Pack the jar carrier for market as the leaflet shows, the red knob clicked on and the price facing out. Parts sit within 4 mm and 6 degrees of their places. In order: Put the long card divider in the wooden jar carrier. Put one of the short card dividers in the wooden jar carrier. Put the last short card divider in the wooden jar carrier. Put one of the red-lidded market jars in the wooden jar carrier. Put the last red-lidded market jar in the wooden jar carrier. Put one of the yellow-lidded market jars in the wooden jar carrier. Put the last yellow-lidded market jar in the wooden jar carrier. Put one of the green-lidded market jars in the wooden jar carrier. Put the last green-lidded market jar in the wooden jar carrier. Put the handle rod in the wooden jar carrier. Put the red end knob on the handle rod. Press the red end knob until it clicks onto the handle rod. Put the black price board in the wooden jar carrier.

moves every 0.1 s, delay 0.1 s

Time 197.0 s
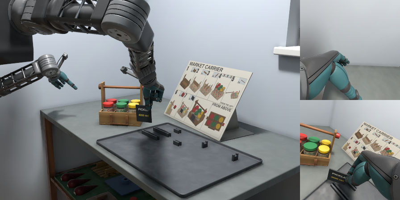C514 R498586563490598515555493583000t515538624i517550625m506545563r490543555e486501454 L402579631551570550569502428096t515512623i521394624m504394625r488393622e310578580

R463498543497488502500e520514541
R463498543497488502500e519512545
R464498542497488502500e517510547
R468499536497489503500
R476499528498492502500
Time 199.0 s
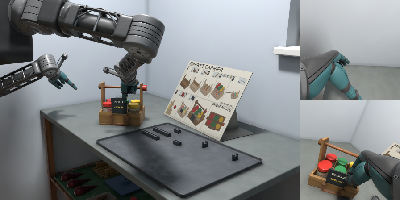C514 R473587593485596524527481594000t516537624i517550625m506545563r490543555e495513476 L402579630551570550569502427096t515512623i521394624m504394625r488393622e310578580

R500500500
hold
R501503501
R501505501499501500500
R500506501
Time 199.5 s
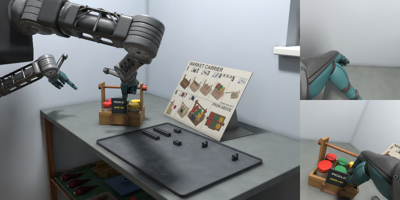C514 R474587593485596524527480594000t516537624i517550625m506545563r490543555e495513476 L402579630551570550569502427096t515512623i521394624m504394625r488393622e310578580

R500506500
R500506500
R500506500501500500500
R500506500
R500506500503500500500
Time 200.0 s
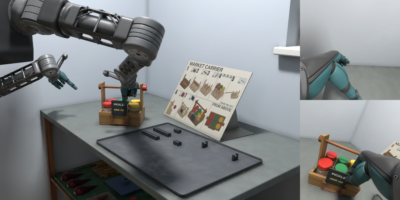C514 R473590593485596524528481594000t516537624i517550625m506545563r490543555e495514477 L402579630551570550569502427096t515512623i521394624m504394625r488393622e310578580

R501506500504500499500
R500507499504500499500
R500506500504500499500
R500506500504500500500
R500506500504500500500
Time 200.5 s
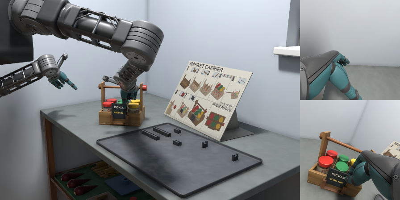C514 R473593593486595529527475593000t516537624i517551625m506545563r490543555e494517476 L402579631551570550569502427096t515512623i521394624m504394625r488393622e310578580

R500507500503500500500
R500507500503500499500
R500506501
R500506501
R500506501
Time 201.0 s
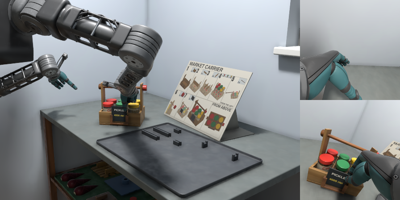C514 R473596593487593533527471592000t516537625i517551625m506545563r490543555e493520474 L402579630551570550569502427096t515512623i521394624m504394625r488393622e310578580

R500506501
R500504501
R500500500
hold
hold
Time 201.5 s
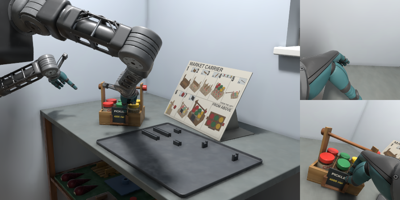C514 R473598593487593533527471592000t516537624i517551625m506545563r490543555e492521475 L402579631551570550569502427096t515512623i521394624m504394625r488393622e310578580

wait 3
Rt502512496i501496498
Rt501505499i500498500
Rt500499500i500501500
Rt500497500i499503501
Rt500495500i499505501
Rt500493499i498513500m500499505r500498504
Rt500495500i499510500m500499506r500499505
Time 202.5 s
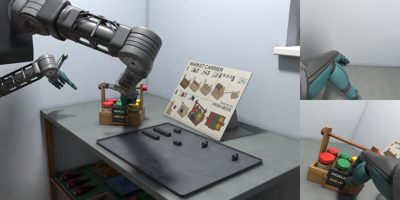C514 R473598593487593533527471592000t515534625i516553626m506545563r490543555e492521475 L402579631551570550569502427096t515512623i521394624m504394625r488393622e310578580

Rt500501500i500505499m500499508r500499505
R501498500t500504500r500499505
R501489498500501501500m500500505r500499505
R503479494499502501500m500500502r500499504
R509479478497507503500m500500502
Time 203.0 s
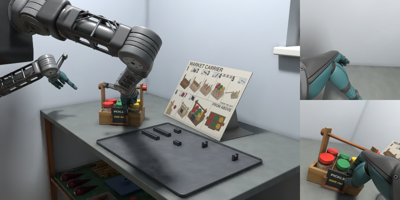C514 R473597593487593533527471592005t515532624i516561626m506543572r490541563e492520474 L402579631551570550569502427096t515512623i521394624m504394625r488393622e310578580

R517486461495512506500
R521492448493515508500
R522493445493516508500
R522493446493516508500
R522494448493516508500
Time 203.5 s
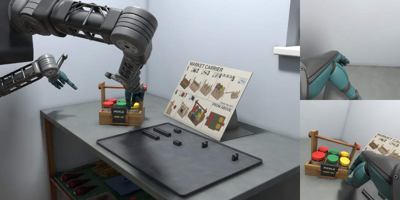C514 R481589574484594528548482586004t515533624i516561626m507543574r490540566e488506459 L402579630551570550569502427096t515512623i521394624m504394625r488393622e310578580

R519495454493514507500
R515497464495511505500
R508498479497506503500
hold
hold
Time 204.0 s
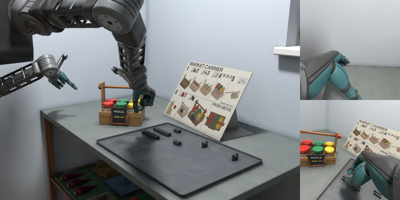C514 R490587553480595524566496575004t515533624i516561626m507543574r490540566e480493447 L402579630551570550569502427096t515512623i521394624m504394625r488393622e310578580

hold
hold
hold
hold
hold
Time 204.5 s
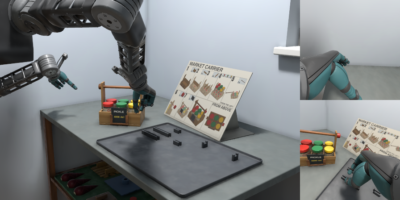C514 R490587553479595523566496575004t515533624i516561626m507543574r490540566e480493447 L402579631551570550569502427096t515512623i521394624m504394625r488393622e310578580

hold
hold
hold
hold
hold
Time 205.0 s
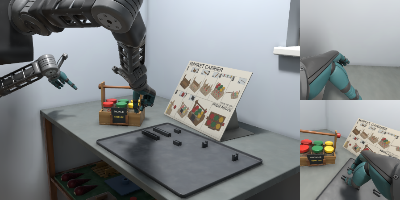C514 R490587553479595523566496575004t515533624i516561626m507543574r490540566e480493447 L402579631551570550569502427096t515512623i521394624m504394625r488393622e310578580

done
